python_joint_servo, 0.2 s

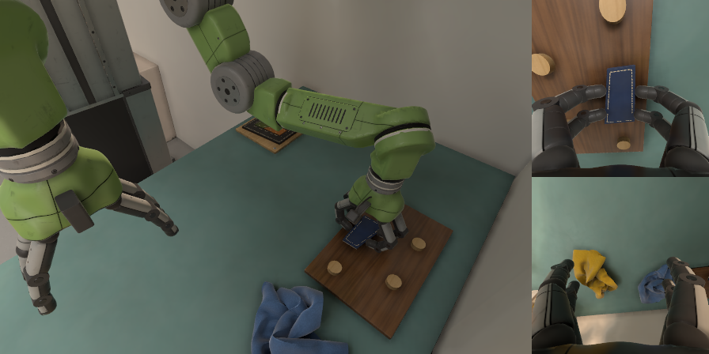R joints -15 -50 93 75 106 164 31, 370 -117 225, 0 0 -100, 0 100 0, 126, tips 18 -74 147, 18 74 147, -18 74 147, -18 -74 147. L joints 12 10 12 77 138 122 127, 504 290 20, 0 0 -100, -100 -1 0, 36, tips 19 26 131, 18 -26 131, -18 -27 131, -18 27 131. Torso joints 805. Base. Camera 639 -101 546, -53 47 -71, 66 75 0
right.servo_j([-0.270, -0.870, 1.627, 1.303, 1.846, 2.861, 0.545])
right.gripper.move(0.126)
right.move_thumb(0.018, -0.074, 0.147)
right.move_index(0.018, 0.074, 0.147)
right.move_middle(-0.018, 0.074, 0.147)
right.move_ring(-0.018, -0.074, 0.147)
left.servo_j([0.217, 0.174, 0.203, 1.342, 2.416, 2.123, 2.208])
left.gripper.move(0.036)
left.move_thumb(0.019, 0.026, 0.131)
left.move_index(0.018, -0.026, 0.131)
left.move_middle(-0.018, -0.027, 0.131)
left.move_ring(-0.018, 0.027, 0.131)
torso.move(0.805)
base.move(0.000, 0.000, 0.000)

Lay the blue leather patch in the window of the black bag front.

right.servo_j([-0.270, -0.869, 1.627, 1.302, 1.846, 2.861, 0.545])
left.servo_j([0.217, 0.174, 0.203, 1.341, 2.417, 2.122, 2.208])
left.gripper.move(0.031)
left.move_thumb(0.019, 0.025, 0.130)
left.move_index(0.018, -0.022, 0.131)
left.move_middle(-0.018, -0.028, 0.131)
